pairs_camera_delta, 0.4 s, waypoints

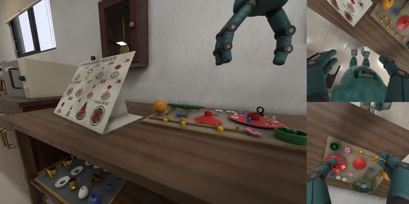R 209 -96 219, -1 99 16, -100 -1 0, 103, tips 0 -61 145, 12 58 147, -12 58 147. L -103 -208 158, 1 99 17, 99 -4 13, 103, tips 0 61 146, 12 -59 147, -12 -59 147. Base. Head -3 10. Camera 145, 0 -99 -17

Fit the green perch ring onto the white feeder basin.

R: position x=+10 y=+11 z=+48 rotation rx=-0.2 ry=+5.2 rz=+2.6 grip=-27 thumb thumb_x=+0 thumb_y=+11 thumb_z=+0 index index_x=+0 index_y=-19 index_z=+0 middle middle_x=+0 middle_y=-19 middle_z=+0 | L: position x=+40 y=+24 z=+52 rotation rx=+0.8 ry=-6.8 rz=-4.4 grip=-27 thumb thumb_x=+0 thumb_y=-11 thumb_z=+0 index index_x=+0 index_y=+18 index_z=+0 middle middle_x=+0 middle_y=+18 middle_z=+0 | base forward=+0 left=+0 turn_left=+0.0
